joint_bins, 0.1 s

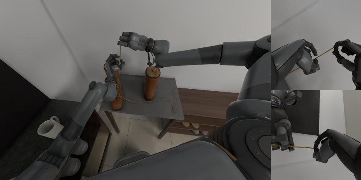R joints 89 80 -102 110 57 50 -21, 614 -74 438, 72 69 -7, -55 63 54, 0, tips 17 39 108, 24 51 109, 6 45 66, -13 42 58. L joints 24 20 -32 113 140 28 -31, 615 -68 345, 50 -84 20, -81 -54 -23, 3, tips 17 -33 108, 25 -61 109, 6 -43 75, -13 -40 66. Torso joints 634. Base. Camera 125 -21 630, 62 -17 -76, -27 -96 0

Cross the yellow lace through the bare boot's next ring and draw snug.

128 128 128 128 128 128 128 0 128 128 128 128 128 128 128 128 128 128 128 128 128 128 128 128 128 128 128 0 128 127 128 128 129 128 128 128 128 128 128 128 128 128 128 128
